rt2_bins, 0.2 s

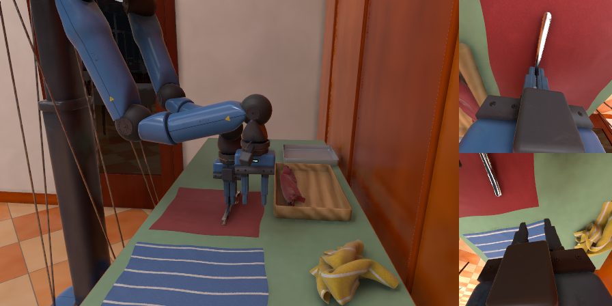R 530 -271 114, 0 0 -100, 100 1 0, 36. L 449 -117 37, 0 0 -100, -100 8 0, 6. Base. Camera 568 -1043 468, -12 95 -29, 99 13 -1

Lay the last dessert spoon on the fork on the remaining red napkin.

0 128 128 128 128 128 128 158 128 128 124 128 127 128 244 128 128 128
